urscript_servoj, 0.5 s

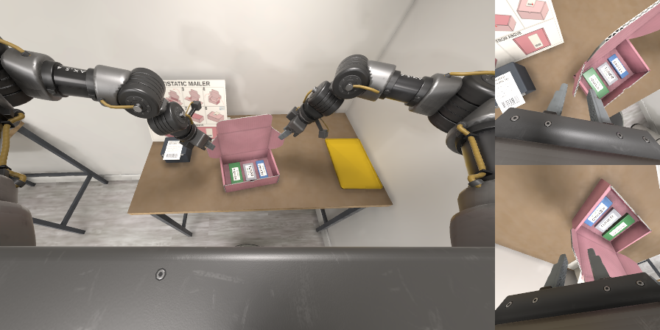R joints 87 35 -92 101 -62 -6 94, 580 -146 219, 24 37 -90, -86 52 -2, 39. L joints 102 33 -114 120 -53 -20 -44, 523 153 220, 36 -25 -90, -59 -81 -1, 38. Torso joints 819. Base. Head 0 57. Camera 119 0 701, 54 0 -84, 0 -100 0
servoj([1.5271, 0.6129, -1.6025, 1.7562, -1.0739, -0.1037, 1.6478]) # right
rq_move(165) # right
servoj([1.7785, 0.5753, -1.9911, 2.1023, -0.9214, -0.3451, -0.7714]) # left
rq_move(167) # left
set_torso([0.819])
set_base([0.000, 0.000, 0.0000])
set_head([0.0011, 1.0010])

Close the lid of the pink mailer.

servoj([1.4878, 0.6639, -1.6097, 1.5500, -0.8755, 0.1710, 1.2145]) # right
rq_move(133) # right
servoj([1.7483, 0.7193, -1.9917, 2.0036, -0.7305, -0.2177, -1.2364]) # left
rq_move(134) # left
set_torso([0.818])
